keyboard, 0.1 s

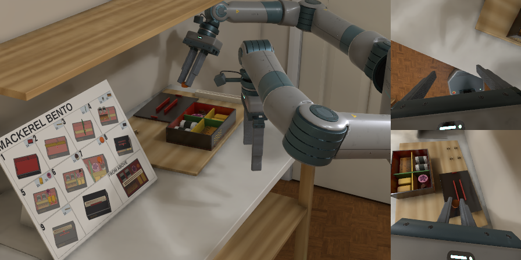R -35 787 1973, -42 80 -43, -73 -1 69, 24. L 143 755 1411, 0 100 0, -7 0 100, 128. Base. Camera 880, 0 44 90, 100 0 0

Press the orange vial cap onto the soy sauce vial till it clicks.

R> d9 s19 q4 x24
